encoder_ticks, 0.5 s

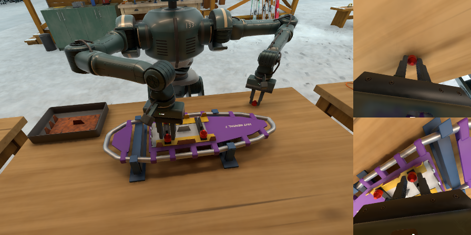R joints 94 21 -93 78 -85 90 74, 525 -77 106, 0 1 -100, -28 -96 -1, 28. L joints 74 93 -89 135 80 -79 5, 279 352 22, 0 -1 -100, -61 -79 1, 24. Torso joints 336. Base. Camera 917 -69 501, -77 5 -64, 10 99 -4
3123,2284,995,2937,1076,3067,2888,28,2894,3110,1033,3589,2962,1150,2109,24,336,0,0,2048

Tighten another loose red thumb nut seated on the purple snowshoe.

3151,2285,1011,2932,1096,3098,2883,28,2928,3076,1083,3600,3015,1084,2231,0,336,0,0,2048
